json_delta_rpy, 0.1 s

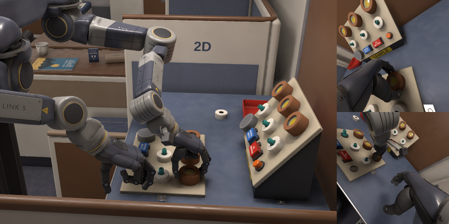R 341 -251 131, 0 0 -100, 94 34 0, 68, tips 15 5 124, 24 88 126, 6 88 126, -10 40 66, -22 39 59. L 482 -62 39, -1 0 -100, -95 -31 0, 51, tips 16 -13 124, 24 -79 125, 6 -79 125, -10 -40 64, -21 -39 58. Base. Camera 489 -989 699, -6 89 -46, 100 7 0

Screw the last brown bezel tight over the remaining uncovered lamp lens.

{"left": {"position": {"x": -0.1, "y": -0.3, "z": -0.3}, "rotation": {"roll": 0.0, "pitch": 0.0, "yaw": -8.4}, "grip": 0.37, "thumb": {"thumb_x": 0.2, "thumb_y": -1.9, "thumb_z": -0.3}, "index": {"index_x": 0.1, "index_y": 2.6, "index_z": -0.3}, "middle": {"middle_x": 0.0, "middle_y": 2.5, "middle_z": -0.5}, "ring": {"ring_x": 0.0, "ring_y": 0.0, "ring_z": -2.1}, "little": {"little_x": -0.1, "little_y": -1.1, "little_z": -1.1}}}
